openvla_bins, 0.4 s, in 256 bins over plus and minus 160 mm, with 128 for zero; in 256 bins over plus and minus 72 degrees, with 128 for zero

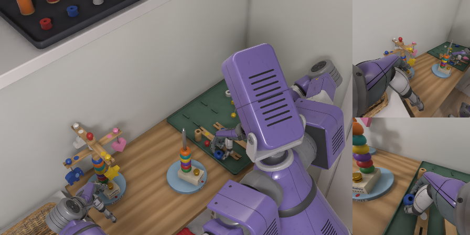R 168 143 1678, -22 85 47, -71 -47 52, 21, tips 15 21 124, 15 69 125, 6 44 72, -10 40 63. L -203 255 1262, 52 45 73, 35 66 -66, 96, tips 15 12 123, 21 -106 124, 4 -106 125, -13 -107 122. Base. Camera 1344, -6 -69 -72

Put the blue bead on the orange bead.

124 108 106 129 126 126 14 128 129 128 128 127 128 128 128 125 128 128 125 128 128 128 128 128 128 255 128 128 128 128 128 128 128 128 128 128 128 128 128 128 128
